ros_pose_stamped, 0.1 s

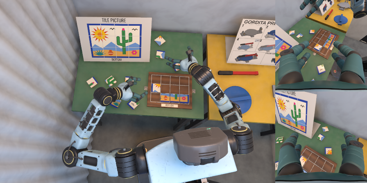R 550 -119 264, 79 21 -57, 26 -96 0, 112, tips 19 -66 131, 19 66 131, -19 66 131, -19 -66 131. L 415 115 264, 21 -79 -57, -97 -26 0, 61, tips 19 39 131, 19 -38 131, -19 -39 131, -19 39 131. Base. Camera 76 197 1368, 28 -6 -96, -19 -98 0
right_pose: {position: {x: 0.5496, y: -0.1192, z: 0.2637}, orientation: {x: -0.879, y: -0.119, z: -0.458, w: 0.059}}
right_gripper: {position: 0.1117}
right_thumb: {thumb_x: 0.0186, thumb_y: -0.0660, thumb_z: 0.1311}
right_index: {index_x: 0.0186, index_y: 0.0660, index_z: 0.1311}
right_middle: {middle_x: -0.0186, middle_y: 0.0660, middle_z: 0.1311}
right_ring: {ring_x: -0.0186, ring_y: -0.0659, ring_z: 0.1311}
left_pose: {position: {x: 0.4145, y: 0.1154, z: 0.2643}, orientation: {x: 0.703, y: -0.541, z: 0.366, w: 0.281}}
left_gripper: {position: 0.0608}
left_thumb: {thumb_x: 0.0186, thumb_y: 0.0387, thumb_z: 0.1312}
left_index: {index_x: 0.0186, index_y: -0.0383, index_z: 0.1312}
left_middle: {middle_x: -0.0186, middle_y: -0.0389, middle_z: 0.1311}
left_ring: {ring_x: -0.0186, ring_y: 0.0388, ring_z: 0.1310}
base: {forward: 0.0000, left: 0.0000, turn_left: 0.000}

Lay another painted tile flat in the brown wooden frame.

right_pose: {position: {x: 0.5490, y: -0.1193, z: 0.2641}, orientation: {x: -0.879, y: -0.119, z: -0.458, w: 0.060}}
right_thumb: {thumb_x: 0.0186, thumb_y: -0.0658, thumb_z: 0.1312}
right_index: {index_x: 0.0186, index_y: 0.0657, index_z: 0.1312}
right_middle: {middle_x: -0.0186, middle_y: 0.0657, middle_z: 0.1312}
right_ring: {ring_x: -0.0186, ring_y: -0.0657, ring_z: 0.1312}
left_pose: {position: {x: 0.4140, y: 0.1153, z: 0.2646}, orientation: {x: 0.703, y: -0.541, z: 0.366, w: 0.281}}
left_gripper: {position: 0.0613}
left_thumb: {thumb_x: 0.0186, thumb_y: 0.0390, thumb_z: 0.1315}
left_index: {index_x: 0.0186, index_y: -0.0385, index_z: 0.1315}
left_middle: {middle_x: -0.0186, middle_y: -0.0396, middle_z: 0.1311}
left_ring: {ring_x: -0.0186, ring_y: 0.0386, ring_z: 0.1308}
base: {forward: -0.0031, left: 0.0199, turn_left: 0.124}
